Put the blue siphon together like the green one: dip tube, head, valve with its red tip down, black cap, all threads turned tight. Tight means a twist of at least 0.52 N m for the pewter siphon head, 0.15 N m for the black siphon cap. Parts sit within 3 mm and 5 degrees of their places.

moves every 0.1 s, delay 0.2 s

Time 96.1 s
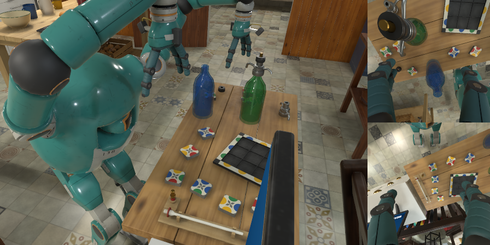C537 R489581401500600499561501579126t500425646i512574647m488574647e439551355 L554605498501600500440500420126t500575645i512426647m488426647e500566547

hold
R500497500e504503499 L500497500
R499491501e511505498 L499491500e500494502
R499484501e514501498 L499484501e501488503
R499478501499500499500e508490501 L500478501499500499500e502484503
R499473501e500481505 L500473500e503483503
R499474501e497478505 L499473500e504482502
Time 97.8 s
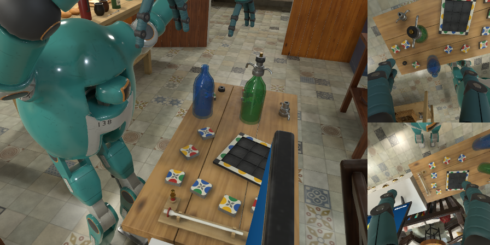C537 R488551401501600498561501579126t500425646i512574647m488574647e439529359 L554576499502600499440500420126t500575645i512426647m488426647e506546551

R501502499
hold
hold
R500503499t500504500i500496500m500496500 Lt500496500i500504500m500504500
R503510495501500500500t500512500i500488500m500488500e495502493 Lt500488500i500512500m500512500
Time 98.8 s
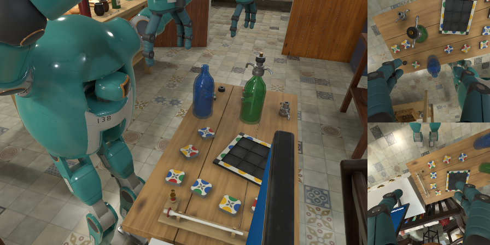C537 R491562396501600503560497580104t500439646i512560647m488560647e435529354 L554576498501600500440500420104t500561646i512440647m488440647e510548551

R505534484503498499500t500506500i500487500m500487500 Lt500494500i500504500m500504500
R504532484503497498500t500507500i500488500m500488500 Lt500493500i500503500m500503500
R503533484502497498500t500508500i500488500m500488500 Lt500501500i500502500m500502500
R503533485502498498500t500509500i500488500m500488500 Lt500492501i500511500m500511500
R503534485502498498500t500509500i500488500m500488500e493517486 Lt500497500i500501500m500501500
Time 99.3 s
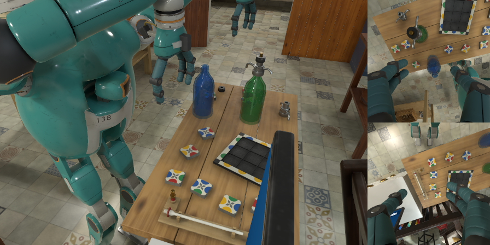C537 R494581387503600509555491583077t500448645i512542646m488542646e432540343 L554576498501600500440500420085t500552646i512451647m488451647e510548551

R502534485502497499500t500509500i500488500m500488500 Lt500492500i500504500m500504500
R501535486502496499500t500509500i500495500m500495500 Lt500500499i500496500m500496500
R501535486502497498500t500512500i500495500m500495500
R500534487502497498500t500512500
R499534487501497499500t500501500i500499500m500499500
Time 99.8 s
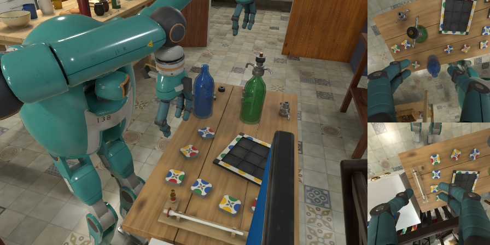C537 R495600379505599513550486585049t500461646i512527647m488527647e428551335 L554576498501600500440500420076t500548646i512454647m488454647e510548551

R499535487501496499500t500506499i500493499m500493499
R498536488502496499500t500504500i500499500m500499500
R497536489502496499500t500507499i500496499m500496499
R496536489502496498500t500514497i500492498m500492498
R496536490502496498500t500501500i500502500m500502500
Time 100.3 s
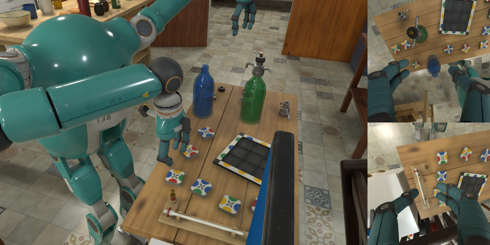C537 R494620373507598517544482588034t500472645i512523646m488523646e424563330 L554576498501600500440500420079t500549646i512453647m488453647e510548551

R495536491501496499500t500498501i500504501m500504501
R495535491501496499500
R494536491502496499500
R494536492502496499500e491517496
R494534493502496498500e492515496
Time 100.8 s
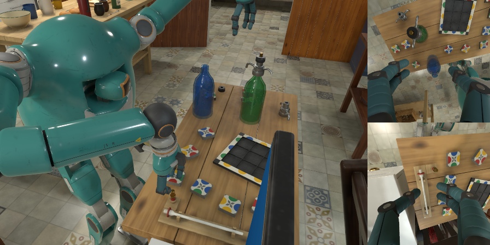C537 R491640368507598520536478591033t500474645i512524646m488524646e419575326 L554576498501600500440500420080t500549646i512453647m488453647e510548551

R494531494502496498500e493515497
R495522496501497499500
R498511498
R499506500500499500500
hold
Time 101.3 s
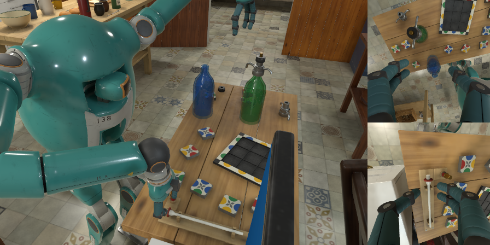C537 R488655365508597524530475592033t500474645i512524647m488524647e415583324 L554576498501600500440500420080t500549646i512453647m488453647e510548551

hold
R500505501
R499512502500501500500
R498520504
R499524505
